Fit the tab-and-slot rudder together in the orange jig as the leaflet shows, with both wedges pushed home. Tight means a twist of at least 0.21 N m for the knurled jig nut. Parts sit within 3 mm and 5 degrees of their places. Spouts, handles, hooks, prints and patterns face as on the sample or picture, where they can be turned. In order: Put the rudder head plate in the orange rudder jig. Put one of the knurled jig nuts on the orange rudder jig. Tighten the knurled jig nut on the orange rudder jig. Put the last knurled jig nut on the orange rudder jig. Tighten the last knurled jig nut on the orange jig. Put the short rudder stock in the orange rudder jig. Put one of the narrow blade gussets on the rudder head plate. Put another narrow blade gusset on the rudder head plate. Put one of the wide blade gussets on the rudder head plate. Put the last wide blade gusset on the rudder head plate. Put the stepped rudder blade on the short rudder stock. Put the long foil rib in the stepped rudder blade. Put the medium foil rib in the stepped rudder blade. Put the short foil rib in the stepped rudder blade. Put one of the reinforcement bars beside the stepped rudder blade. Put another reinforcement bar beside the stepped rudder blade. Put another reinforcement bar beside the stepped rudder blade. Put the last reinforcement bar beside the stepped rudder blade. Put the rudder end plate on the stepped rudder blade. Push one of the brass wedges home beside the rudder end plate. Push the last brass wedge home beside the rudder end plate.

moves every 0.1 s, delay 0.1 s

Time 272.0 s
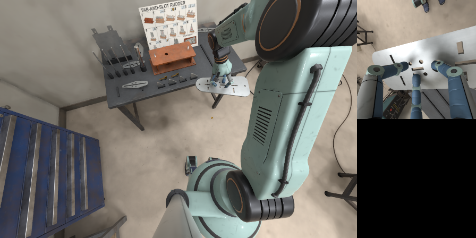C569 R563640357535592483447534578035t500473643i529522649m488507640e549530297

hold
hold
hold
hold
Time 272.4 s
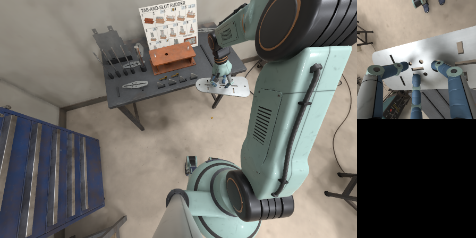C569 R563640357535592483447534578035t500473643i529522649m488507640e549529298

hold
hold
hold
hold
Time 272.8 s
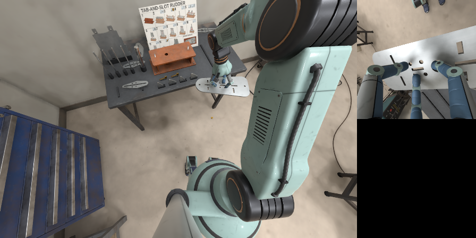C569 R563640357535592483447534578035t500473643i529522649m488507640e549529298

hold
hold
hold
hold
